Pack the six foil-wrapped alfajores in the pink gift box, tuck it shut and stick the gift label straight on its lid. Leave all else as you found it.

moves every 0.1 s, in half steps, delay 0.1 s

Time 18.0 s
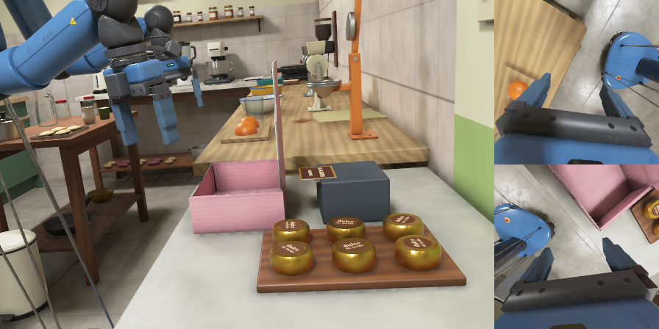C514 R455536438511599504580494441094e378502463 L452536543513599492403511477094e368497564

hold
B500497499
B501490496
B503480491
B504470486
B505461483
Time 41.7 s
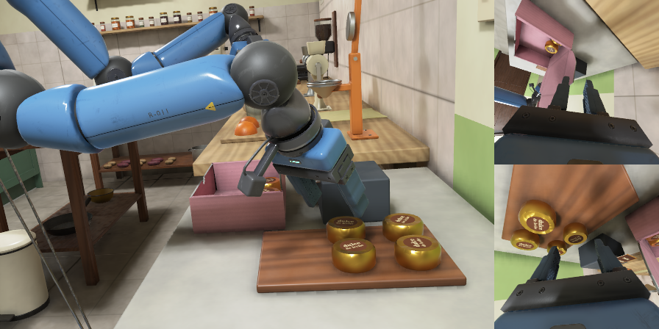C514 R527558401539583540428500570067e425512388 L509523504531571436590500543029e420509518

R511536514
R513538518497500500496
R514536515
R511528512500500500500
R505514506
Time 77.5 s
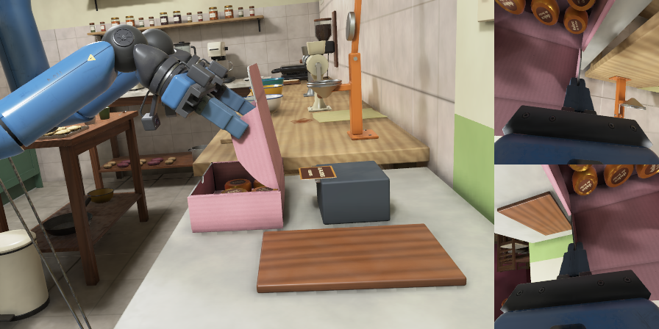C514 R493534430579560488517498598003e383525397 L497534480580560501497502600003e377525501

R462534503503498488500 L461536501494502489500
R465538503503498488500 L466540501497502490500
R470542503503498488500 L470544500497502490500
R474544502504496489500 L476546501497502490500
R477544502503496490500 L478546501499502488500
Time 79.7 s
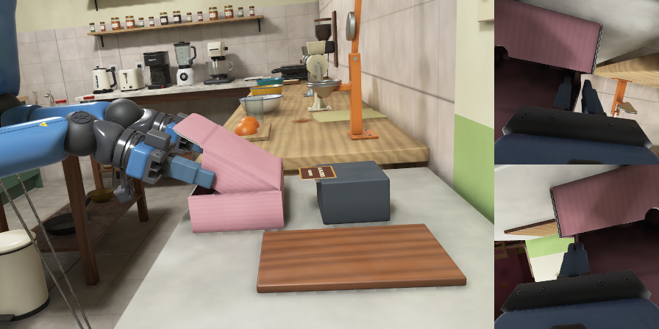C514 R480552430591540493510497600002e366523384 L484553482591541494506502600024e354523507

L468486507
L473488510500508503500
L486492515499516506500
L492492516500518507500
L494494515502520506500
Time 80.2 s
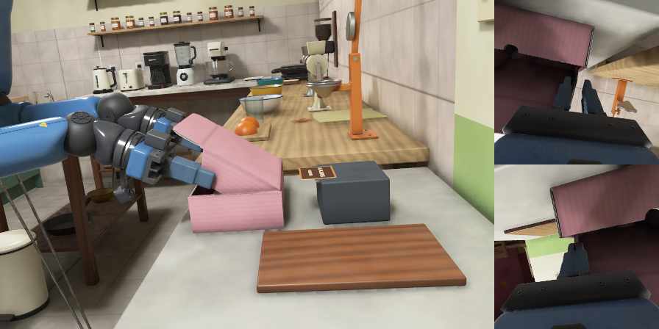C514 R480552430591540492510497600002e366523384 L478550485589543487513503599024e347521506

L496496518503524508500
L497496520503530510500
L499494518502534509500
L501492522502536509540
L508488524502542516540
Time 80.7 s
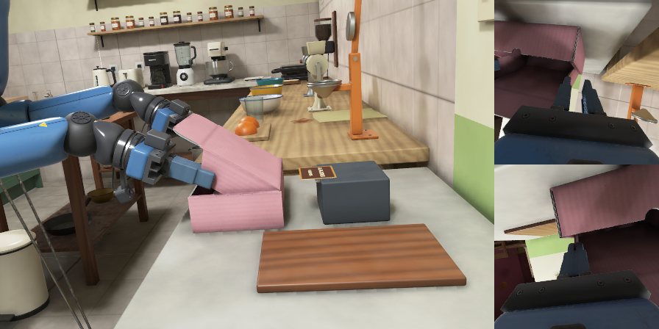C514 R480552430591540492509497600002e366523384 L477549490579550465538503592024e353523499

L520478527499550523540
L542466519491548534540
L561458505485542544540
L572462476487536542540
L572472446492532536540
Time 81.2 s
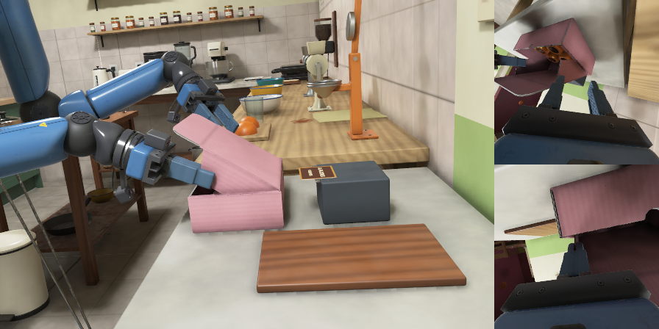C514 R480552430591540492510497599002e365523383 L487540494542563435569525568060e393522509

R502502499 L564488422494528529526
L555502409493524525500
L544516405492522523500
L535528407493522520500
L523538421493520518500
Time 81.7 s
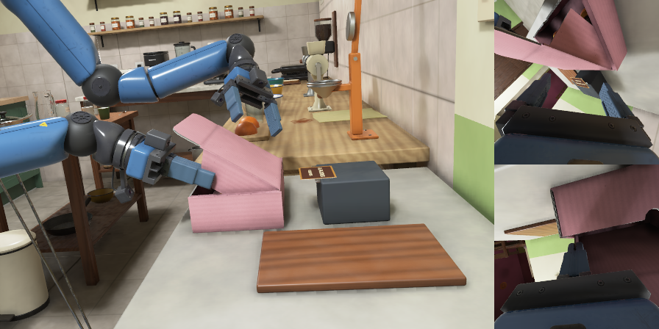C514 R480553431591540492509497600002e366523384 L503540471506564424574548547094e422509507

L512544439494514512500
L501548464499506506500
L492544483501502502500
L492526496
L496510501
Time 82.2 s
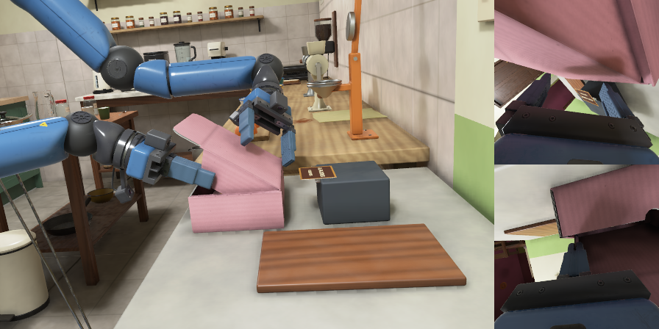C514 R480553430591540493509497600002e366523384 L504551459494562422574556538094e429505503

hold
hold
R502502499500500500517
hold
hold
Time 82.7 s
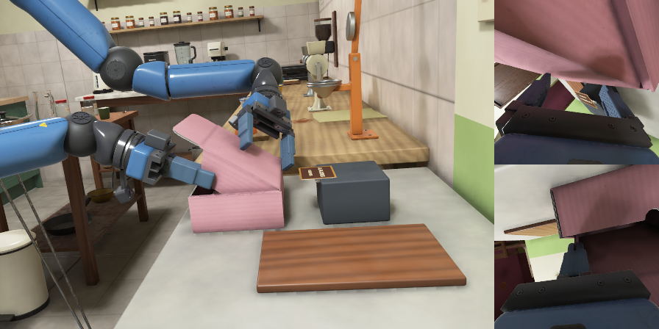C514 R480553430591540493509497600009e365523383 L504552459494562422574555538094e428505503

hold
R497498500
R480490500
R466484498500496503500
R466484488499484506500
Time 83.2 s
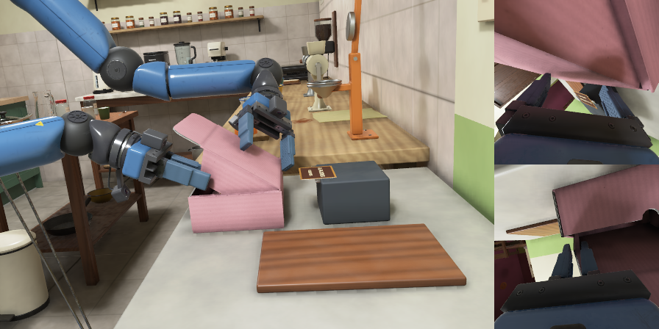C514 R477551430591541494508497600019e363522381 L504552459494562422574556538094e428505504

R474488479500472510500
R484490479502472509500 L498504501500502497500
R494492485499476506500 L498506501501504494500
R498496487499478506500 L497510502500504493500
R498498487498478507500 L498510504500504493500
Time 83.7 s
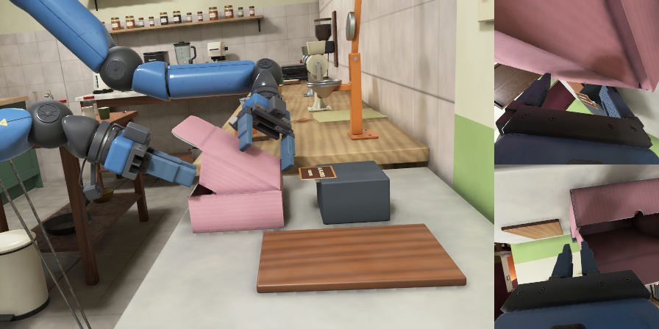C514 R473549425586548515485497599019e351519380 L504553460494562421576554537094e428505504

R495496486498478507500 L498510504501504494500
R495496486499480506500 L495510504501504494500
R492494489500480507500 L494512502500506490500
R487494492502478509480 L495516504499508488500
R485492494500478507500 L494516505500510487500
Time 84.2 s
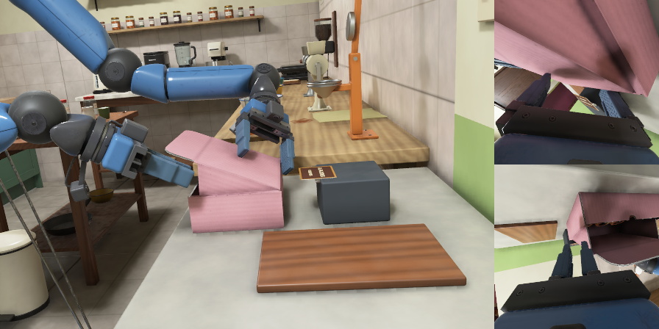C514 R471548422579554531466496594019e346518388 L503555460495561421581549532094e427506504

R482490499502480509500 L495516506500510487500
R464480522508486514500 L494518505499512486500
R442472546516496518500 L494518505501512484500
R433470567521502522500 L497512502
R436474582522504523500 L498506501
